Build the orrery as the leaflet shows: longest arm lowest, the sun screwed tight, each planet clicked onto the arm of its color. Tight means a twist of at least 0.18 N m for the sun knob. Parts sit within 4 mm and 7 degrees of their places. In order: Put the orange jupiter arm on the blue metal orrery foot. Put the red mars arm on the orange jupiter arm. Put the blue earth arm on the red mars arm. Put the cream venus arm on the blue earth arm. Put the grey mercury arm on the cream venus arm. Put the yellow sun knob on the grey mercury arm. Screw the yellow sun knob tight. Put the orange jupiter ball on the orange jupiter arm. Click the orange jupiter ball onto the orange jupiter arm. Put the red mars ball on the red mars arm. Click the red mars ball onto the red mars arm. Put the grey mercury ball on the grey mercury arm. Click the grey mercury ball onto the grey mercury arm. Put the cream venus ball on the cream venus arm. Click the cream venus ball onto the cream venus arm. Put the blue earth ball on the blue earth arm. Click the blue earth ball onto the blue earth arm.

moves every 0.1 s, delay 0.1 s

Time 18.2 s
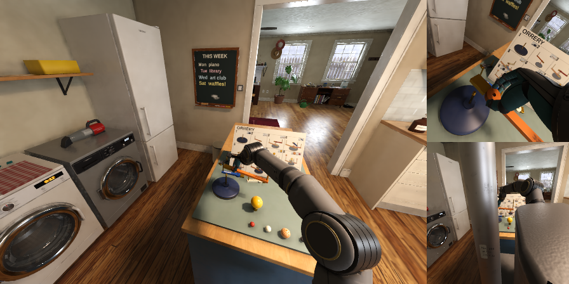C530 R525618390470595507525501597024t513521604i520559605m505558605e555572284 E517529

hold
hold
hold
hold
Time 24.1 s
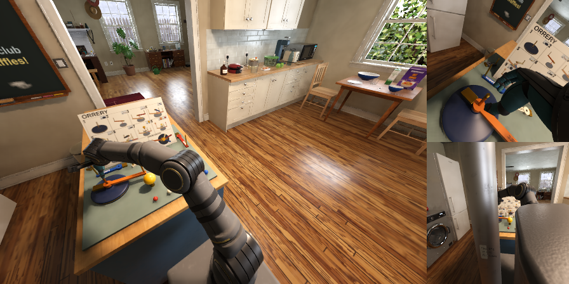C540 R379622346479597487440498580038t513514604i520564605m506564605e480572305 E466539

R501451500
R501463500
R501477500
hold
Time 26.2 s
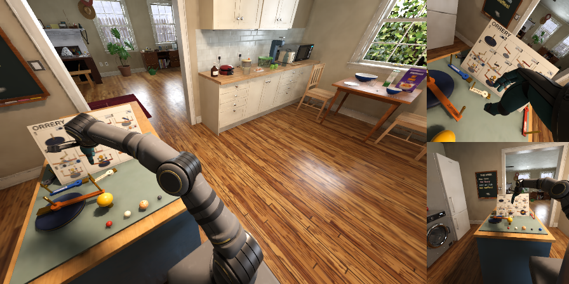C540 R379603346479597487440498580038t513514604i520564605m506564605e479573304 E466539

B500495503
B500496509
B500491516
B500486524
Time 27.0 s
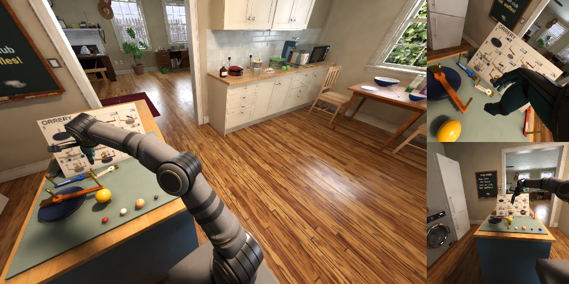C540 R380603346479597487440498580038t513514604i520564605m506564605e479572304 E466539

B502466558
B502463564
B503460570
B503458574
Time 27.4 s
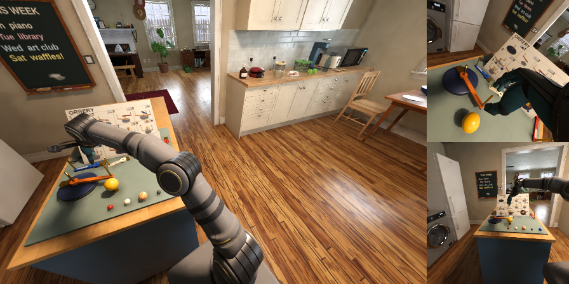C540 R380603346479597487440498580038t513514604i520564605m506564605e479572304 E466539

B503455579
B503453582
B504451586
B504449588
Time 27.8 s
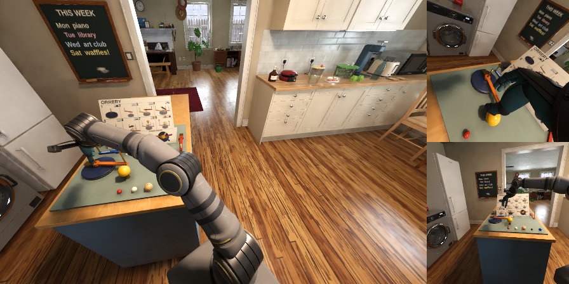C540 R380603346479597487440498580038t513514604i520564605m506564605e479572304 E466539

B504448591
B504447592
B505447593
B505447592
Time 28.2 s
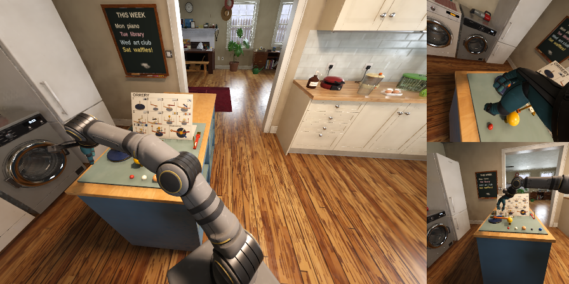C540 R379603346479597487440498580038t513514604i520564605m506564605e479572304 E466539

B505447592
B504448591
B504449589
B504451586
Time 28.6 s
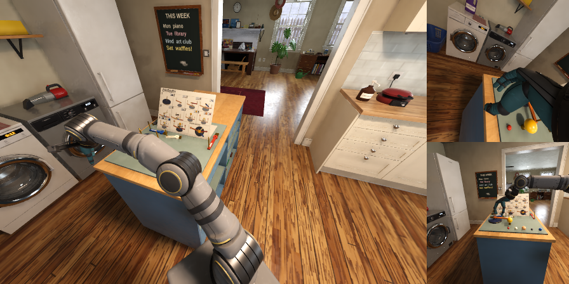C540 R379603346479597487440498580038t513514604i520564605m506564605e479573304 E466539

B504452584
B503454580
B503456576
B503459571
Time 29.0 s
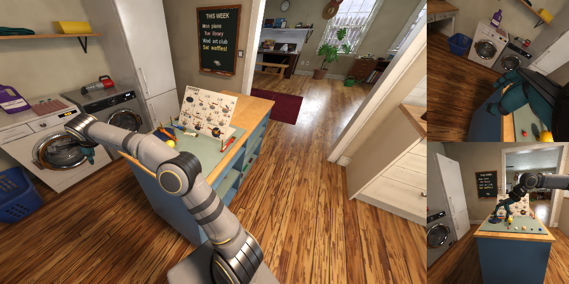C540 R379603346479597487440498580038t513514604i520564605m506564605e479573304 E466539

B502462566
B502466561
B502469555
B501473548
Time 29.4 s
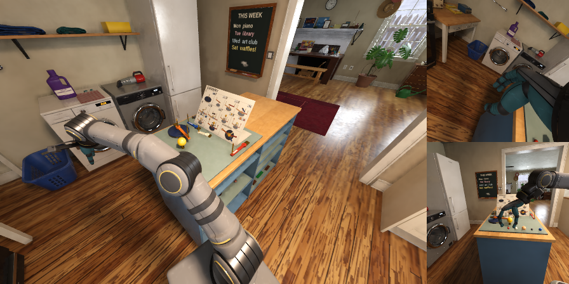C540 R379602346479597487440498580038t513514604i520564605m506564605e479572304 E466539

B501476541
B500481534
B501485527
B500489519
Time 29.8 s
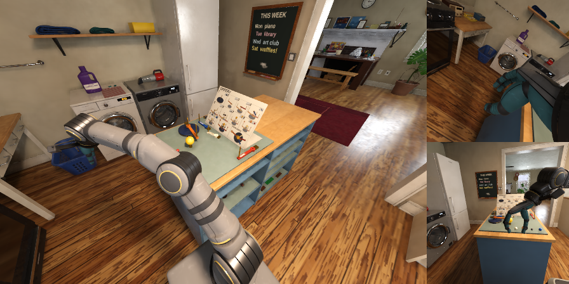C540 R379603346479597487440498580038t513514604i520564605m506564605e478572304 E466539

B500493512
B499496505
B497492501
R500500500 B492483499
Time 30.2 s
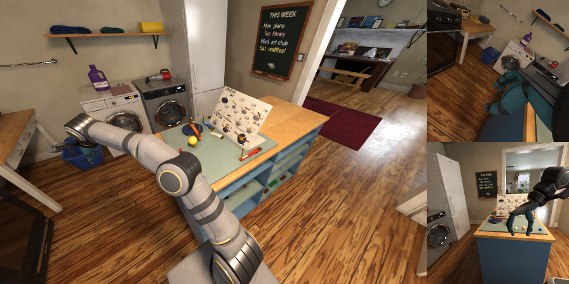C540 R379603346479597487440498580038t513514604i520564605m506564605e479572304 E466539

B486471499
B480460500
B476450500
B472443500
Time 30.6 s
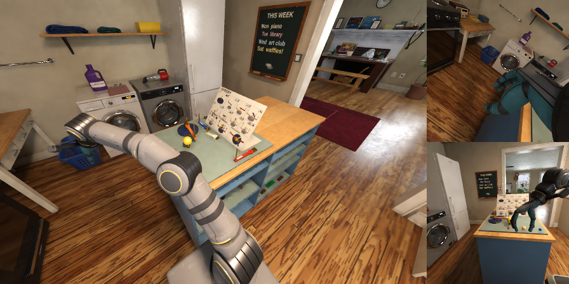C540 R380603346480597487440498580038t513514604i520564605m506564605e480572304 E466539

B470439500
B469437500
B470437500
B471439500
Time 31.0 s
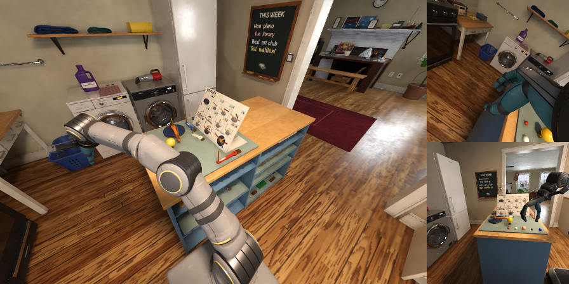C540 R379603346479597487440498580038t513514604i520564605m506564605e479572304 E466539

B473444500
B476451500
B481460500
B486470500
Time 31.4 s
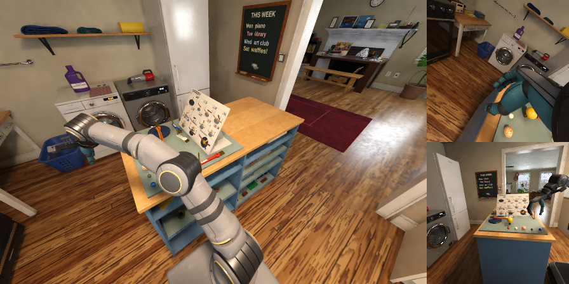C540 R379603346479597487440498580038t513514604i520564605m506564605e480573304 E466539

B492482500
hold
hold
hold
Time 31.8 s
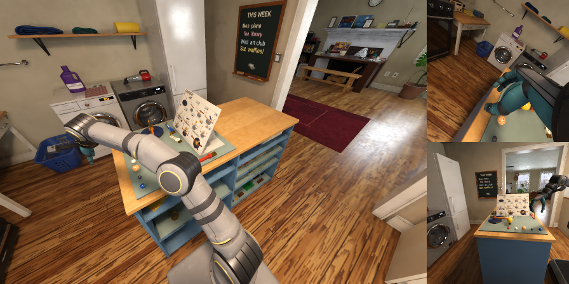C540 R379602346479597487440498580038t513514604i520564605m506564605e478573304 E466539

hold
hold
R510500501t500497500i500503500m500503500
R521501502500501500500
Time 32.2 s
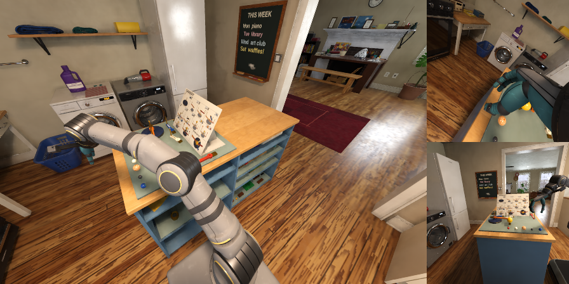C540 R379603346479597487440498580038t513514604i520564605m506564605e479572304 E466539

R540502503500503501500i500503500
R556503504499504501500
R569505504499505501500
R577506505499505500500
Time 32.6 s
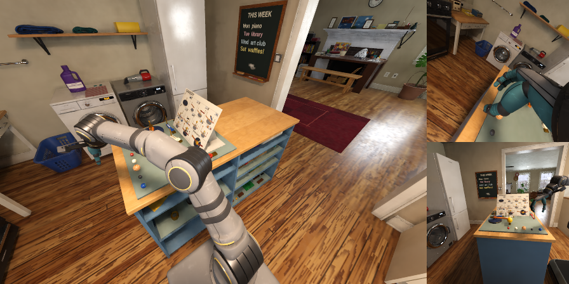C540 R388603347478597488442497581043t513511604i520567605m506567605e488566302 E466539

R580507505499505500500
R581507505499505500500
R581507505499506500500
R581507505499506500500
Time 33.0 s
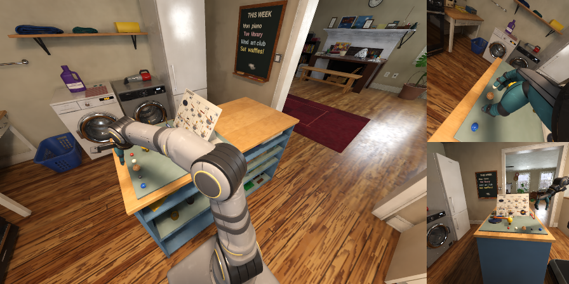C540 R413605348476596488446497584043t513511604i520567605m506567605e506554286 E466539

R581507507499506500500
R580507508499506500500
R579509513498505500500
R577511517498505500500
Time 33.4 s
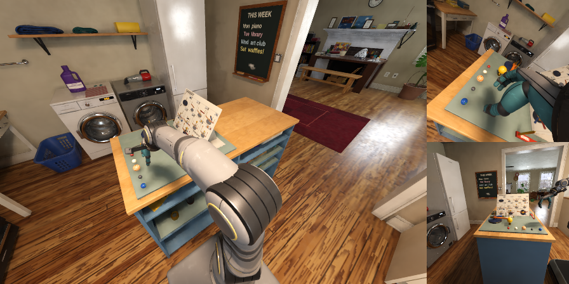C540 R434607350475596489451498587043t513511604i520567605m506567605e510553274 E466539

R574514525498505501500
R571516532499506501500
R566520539499506501500
R562523546499506500500
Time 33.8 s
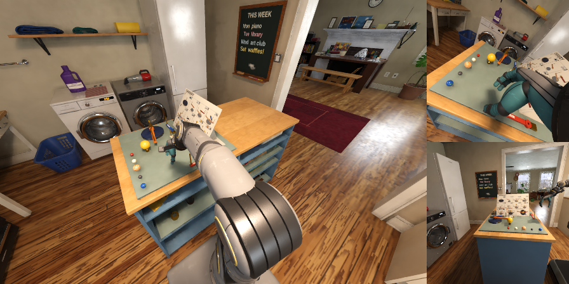C540 R456611356474596489456499590043t513511604i520567605m506567605e512553268 E466539

R558525550499506500500
R555526554499506500500
R553527555500506500500
R552528556500506501500
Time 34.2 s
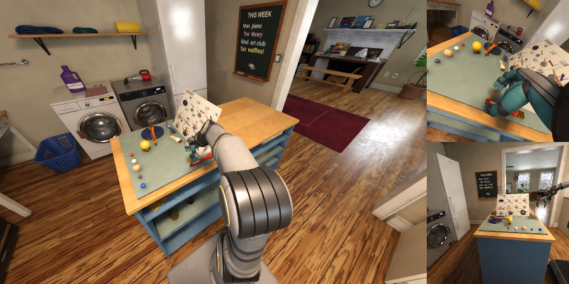C540 R474618369473596489462499592043t513511604i520567605m506567605e513553278 E466539

R552528556500507501500
R551528556500507501500
R549529553500507500500
R544531549500506500500
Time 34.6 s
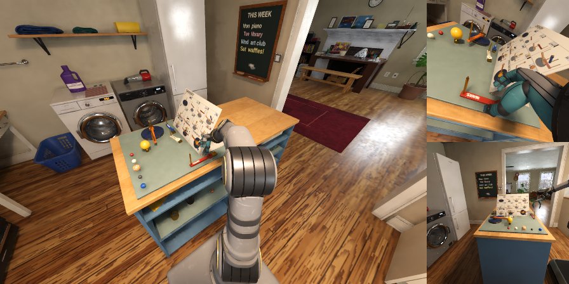C540 R489626386471595490467500595043t513511604i520567605m506567605e515556293 E466539

R530531535
R516530522
R505521510
R501512504
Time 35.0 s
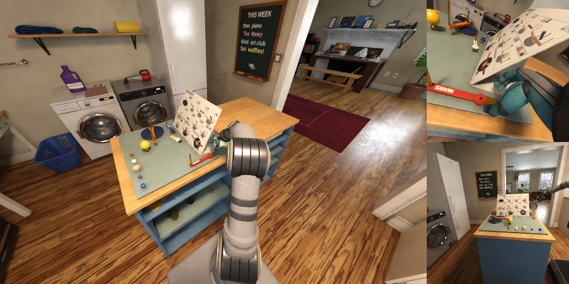C540 R500635398470595491472500596043t513511604i520567605m506567605e518561306 E466539

hold
hold
hold
hold
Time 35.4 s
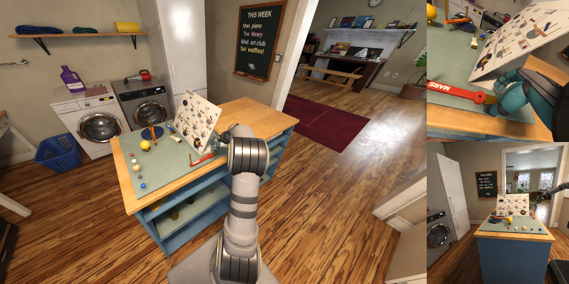C540 R500638399470595492472500596043t513511604i520567605m506567605e518562308 E466539

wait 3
R496505501t500501500i500499500m500499500
R493511501500501500500
R488520501
R485525501e502506509
R485525500500501500500
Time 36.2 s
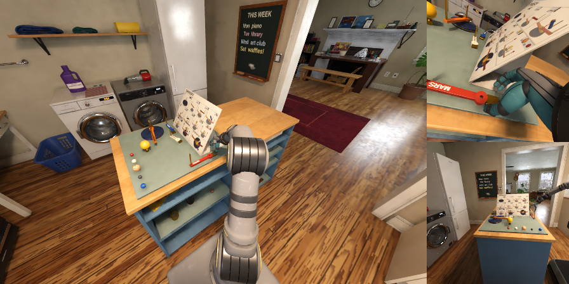C540 R499640399470595492473500596042t513512604i520567605m506566605e518563308 E466539

R488523500
R491520499
R494517499
R497512500
